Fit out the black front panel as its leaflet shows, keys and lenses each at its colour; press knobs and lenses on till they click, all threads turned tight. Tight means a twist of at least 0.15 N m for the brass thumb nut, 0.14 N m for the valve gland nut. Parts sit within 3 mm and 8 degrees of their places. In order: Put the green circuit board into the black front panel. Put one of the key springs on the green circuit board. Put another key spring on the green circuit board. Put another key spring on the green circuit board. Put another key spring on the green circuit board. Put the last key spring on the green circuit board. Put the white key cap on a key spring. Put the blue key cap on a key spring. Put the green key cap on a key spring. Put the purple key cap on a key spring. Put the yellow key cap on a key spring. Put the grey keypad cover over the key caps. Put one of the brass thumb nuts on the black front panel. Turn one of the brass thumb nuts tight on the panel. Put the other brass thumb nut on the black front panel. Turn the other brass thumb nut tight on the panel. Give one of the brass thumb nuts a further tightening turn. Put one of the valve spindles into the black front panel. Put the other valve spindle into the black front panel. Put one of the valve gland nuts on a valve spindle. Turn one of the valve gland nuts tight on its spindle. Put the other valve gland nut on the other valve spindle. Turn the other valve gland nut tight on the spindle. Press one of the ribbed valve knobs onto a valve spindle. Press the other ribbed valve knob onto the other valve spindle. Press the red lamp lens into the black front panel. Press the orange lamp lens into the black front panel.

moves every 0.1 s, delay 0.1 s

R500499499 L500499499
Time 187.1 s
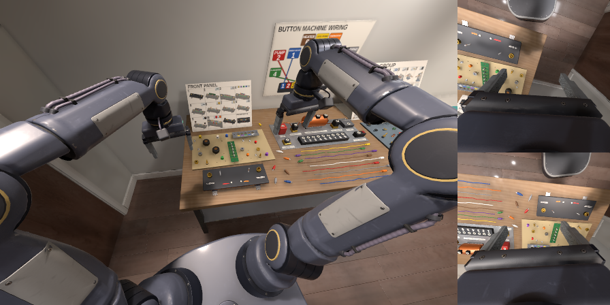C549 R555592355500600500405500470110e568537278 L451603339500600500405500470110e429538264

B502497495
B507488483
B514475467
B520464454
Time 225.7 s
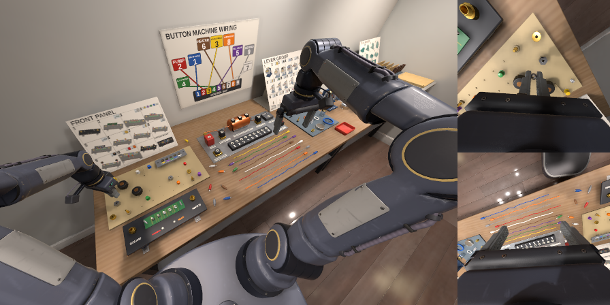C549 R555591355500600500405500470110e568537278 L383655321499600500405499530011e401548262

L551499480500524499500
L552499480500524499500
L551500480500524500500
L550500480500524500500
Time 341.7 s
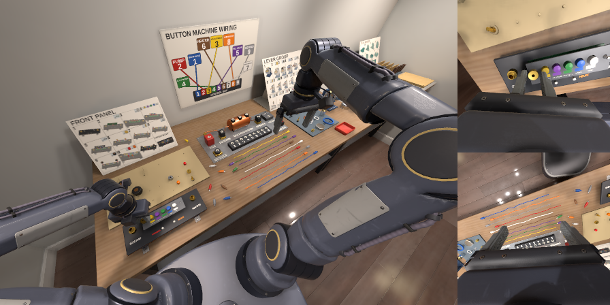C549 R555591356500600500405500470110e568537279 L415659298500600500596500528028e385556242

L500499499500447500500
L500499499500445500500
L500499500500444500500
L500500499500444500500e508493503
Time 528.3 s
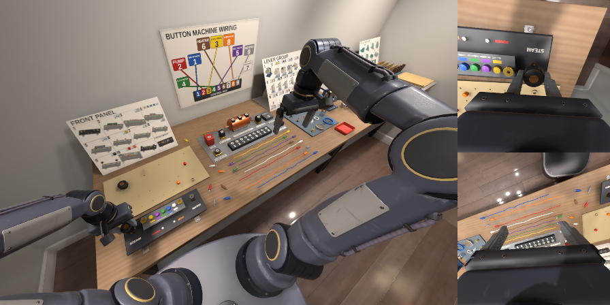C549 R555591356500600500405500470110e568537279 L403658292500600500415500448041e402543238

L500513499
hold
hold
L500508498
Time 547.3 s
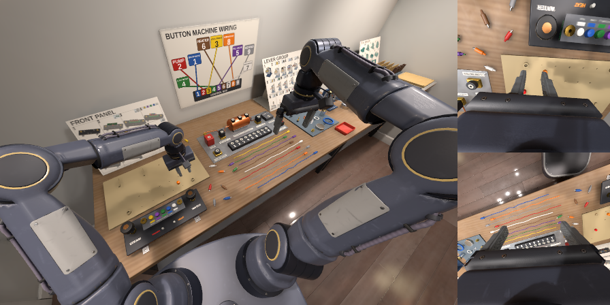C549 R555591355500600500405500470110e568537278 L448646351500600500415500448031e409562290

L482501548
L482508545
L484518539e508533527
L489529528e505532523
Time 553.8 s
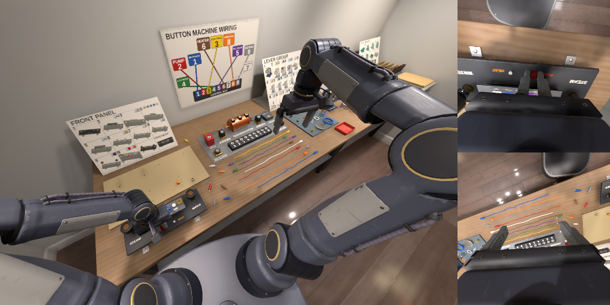C549 R555591356500600500405500470110e568537279 L432668294500600500415500447015e401547259

L500510500
hold
hold
hold
L500501500
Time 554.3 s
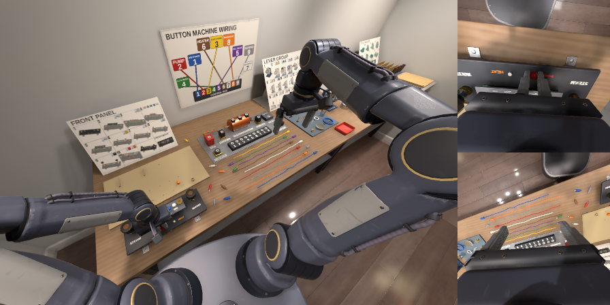C549 R555592356500600500405500470110e568537279 L432669294500600500415500447015e400548260

L500497500
L500496500
hold
hold
hold
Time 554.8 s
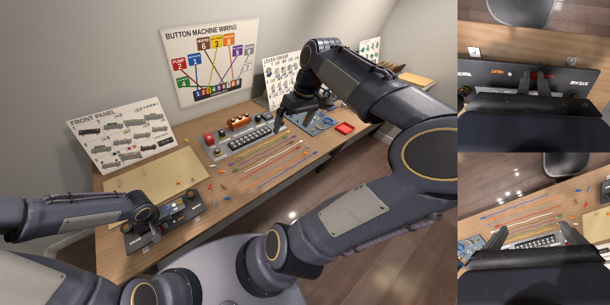C549 R555591356500600500405500470110e568537278 L433668294500600500415500447015e401547259

L500496500501500500510
L500496500501500500506
hold
hold
hold
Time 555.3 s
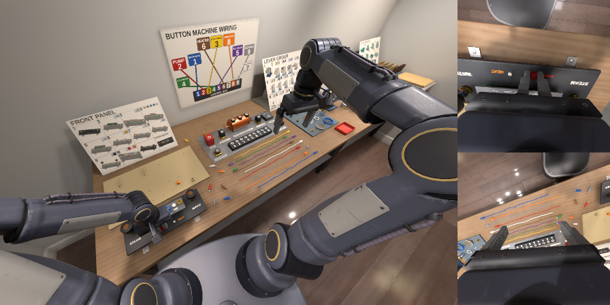C549 R555591356500600500405500470110e568537278 L433668294500600500415500447019e401547258

hold
hold
hold
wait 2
L501500498
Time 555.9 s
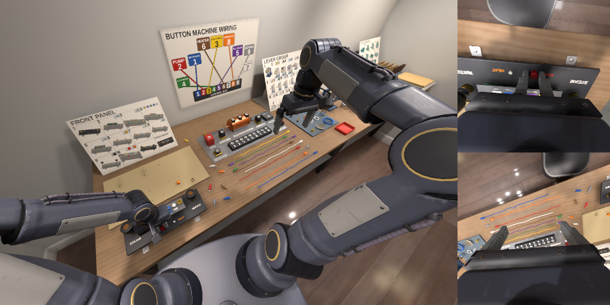C549 R555591356500600500405500470110e568537279 L432668294500600501415500447021e401547258

hold
hold
hold
L500485499
L500471502500501500510
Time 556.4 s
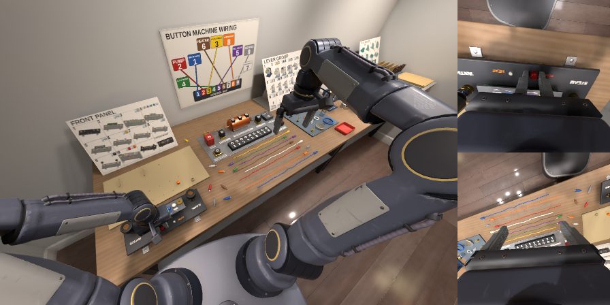C549 R555591356500600500405500470110e568537278 L433667293500600500415500447021e402546255

L500469517
L501477534
L502488547499500500500e491513528
L503495554e489519540
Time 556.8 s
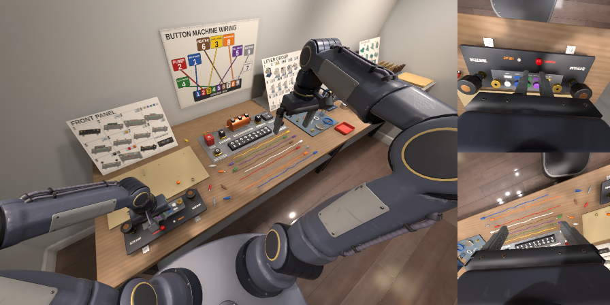C549 R555591356500600500405500470110e568537279 L433656304500600500415500448030e402546256

L502499555e492520543
L502499554e497520541
L502500554e500521539
L502501553e503522538
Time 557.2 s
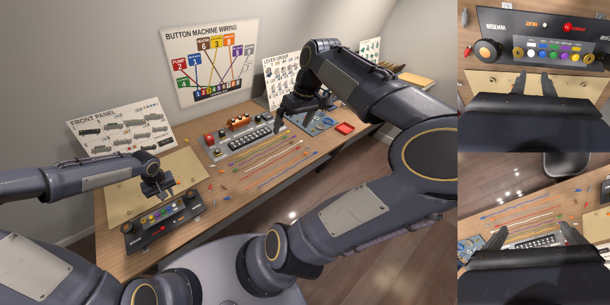C549 R555591356500600500405500470110e568537278 L434655328500600499415500448031e400555274

L502508548e505523537
L502517542e505525535
L501522525
L500523511
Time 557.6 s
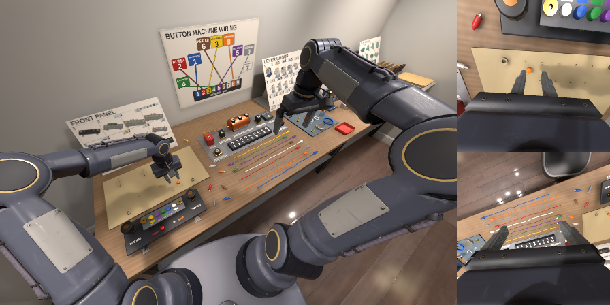C549 R555592355500600500405500470110e568537278 L435661347500600499415500448031e402565288

L499514502
hold
hold
hold
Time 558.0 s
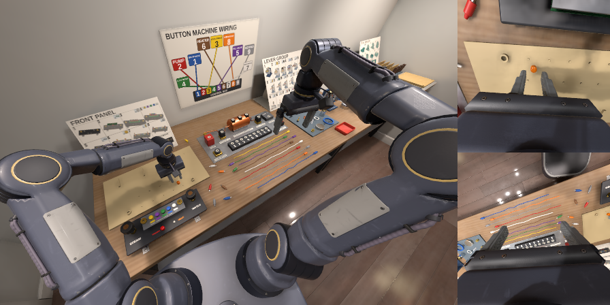C549 R555591355500600500405500470110e568537278 L435666349500600500415500448031e402567290

hold
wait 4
L500508499
L500516499
L500519499
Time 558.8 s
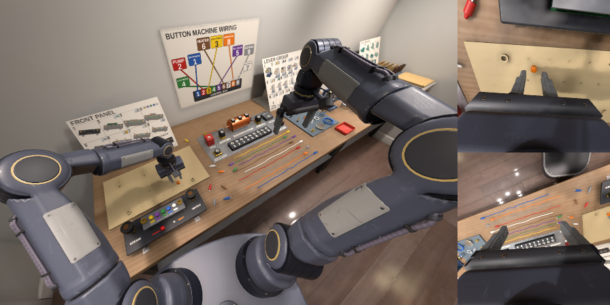C549 R555591355500600500405500470110e568537278 L435668349500600500415500448031e402568292

L500516499
L500509499
L500502499
hold
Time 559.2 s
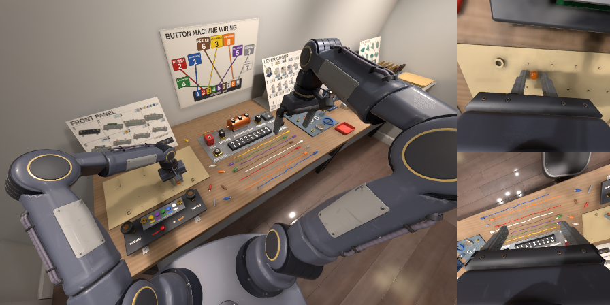C549 R555592355500600500405500470110e568537278 L435674349500600500415500448031e402570293

L500500499500500500469
hold
hold
hold
hold
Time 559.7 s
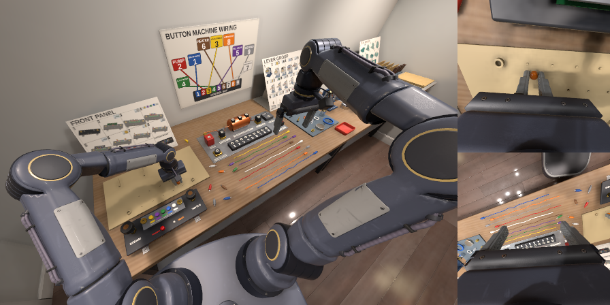C549 R555592355500600500405500470110e568537278 L435674349500600500415500448015e402571293

hold
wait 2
L499485499
L500469497
L502459488e498479478
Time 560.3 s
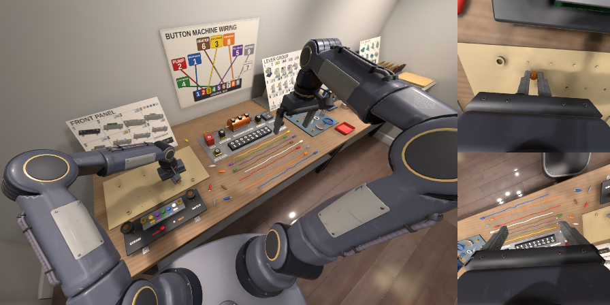C549 R555592355500600500405500470110e568537278 L435667349500600500415500448015e402567290

L504458477e497475472
L505469464e498474468
L507482453e499475466
L508493447e500477466
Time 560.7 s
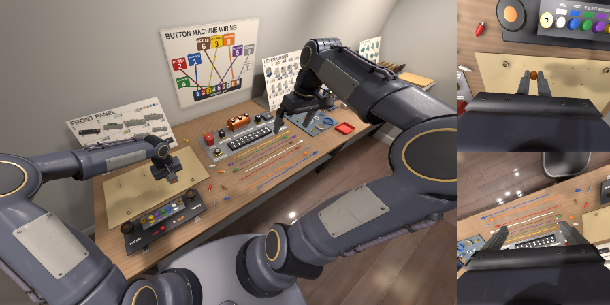C549 R555591355500600500405500470110e568537278 L437654335500600500415500448015e402556277

L509497446e501479467
L509500446e503482468
L509501446e504483468
L508506450
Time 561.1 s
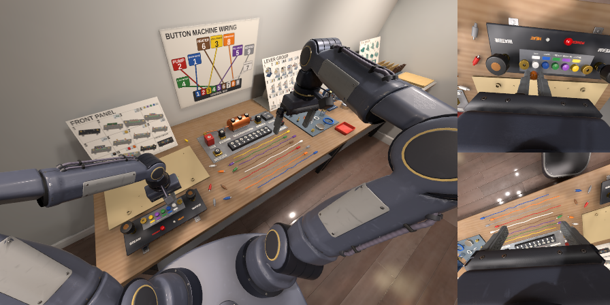C549 R555591356500600500405500470110e568537278 L441654312500600500415500448015e403547263

L507513457
L504520474
L502522490
L501517497
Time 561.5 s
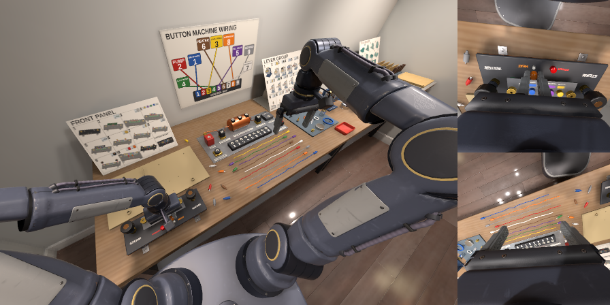C549 R555591356500600500405500470110e568537279 L443662300500600500415500448015e404547263

L500508499
hold
hold
hold
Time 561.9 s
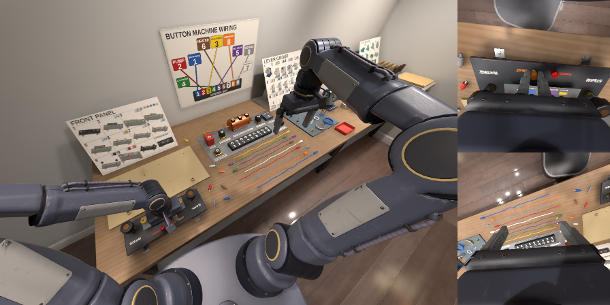C549 R555591356500600500405500470110e568537278 L443664300500600500415500448015e404547264

L500502500
L500504500
L500505499
L500505499
L500505499
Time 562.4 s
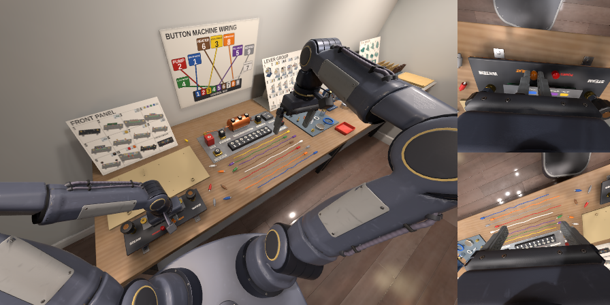C549 R555591356500600500405500470110e568537278 L443666300500600500415500448015e404548267

L500504499
L500503499
hold
hold
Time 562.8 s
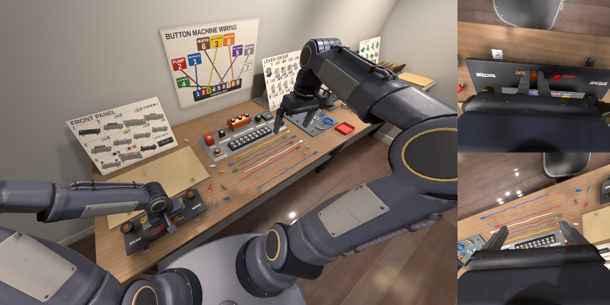C549 R555591356500600500405500470110e568537278 L443668300500600500415500448015e404549268

L500505499
L500510499
L500510499
hold
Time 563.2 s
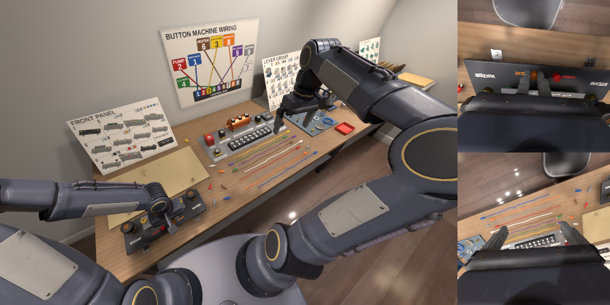C549 R555592356500600500405500470110e568537279 L443669300499600500415500448015e404550270

hold
hold
L500502499
L500497499
L500496499
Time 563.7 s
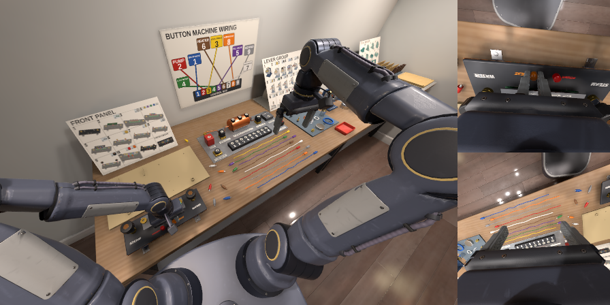C549 R555591356500600500405500470110e568537279 L443668300500600500415500448015e404549269

hold
hold
hold
L500496500501500500510
L500496500501500500506
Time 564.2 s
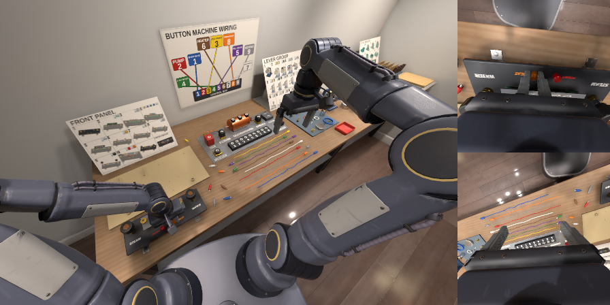C549 R555591355500600500405500470110e568537278 L443668300500600500415500448015e404549269

hold
hold
hold
hold
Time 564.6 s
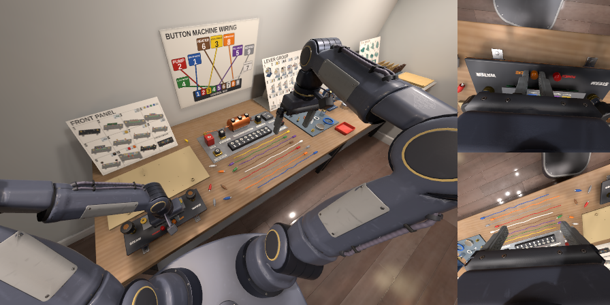C549 R555591356500600500405500470110e568537278 L443667300500600501415500448021e404549268

hold
hold
L500485498
L500469498499499500540e499488471
L499456500500499500540e502485460
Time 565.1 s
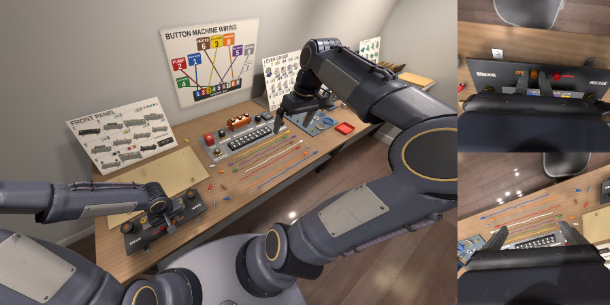C549 R555591356500600500405500470110e568537278 L443663300500600500415500448021e404546261

L498450502500500500540
L497447504500500500540
L496449507499500500540
L495458507499500500530
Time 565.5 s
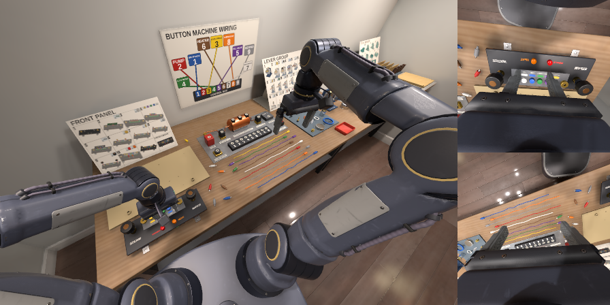C549 R555591356500600500405500470110e568537279 L442642302500600501415500447067e408540244

L496471506
L498485503
hold
hold
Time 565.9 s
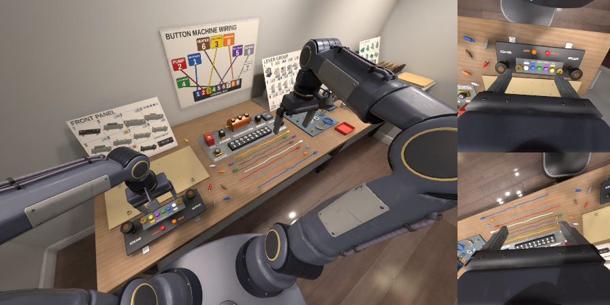C549 R555591356500600500405500470110e568537279 L440631304500600500415500447090e410539240

hold
hold
hold
hold
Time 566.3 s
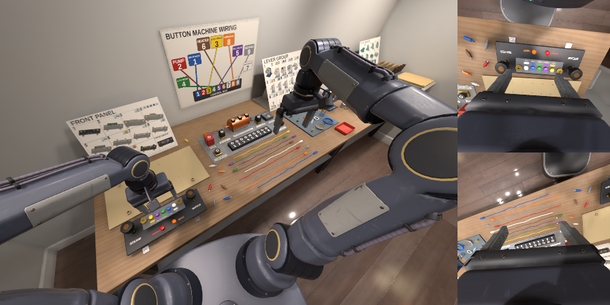C549 R555591356500600500405500470110e568537279 L440631304500600500415500447090e410539240

hold
hold
hold
hold
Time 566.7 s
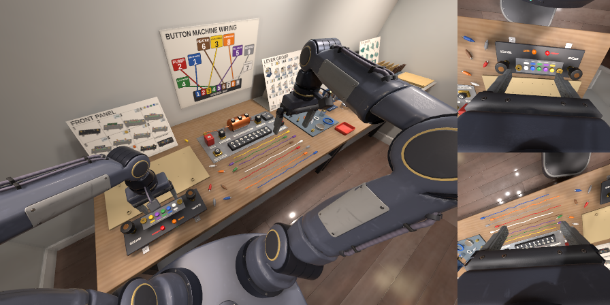C549 R555591356500600500405500470110e568537279 L440631304500600500415500447090e410539240

done
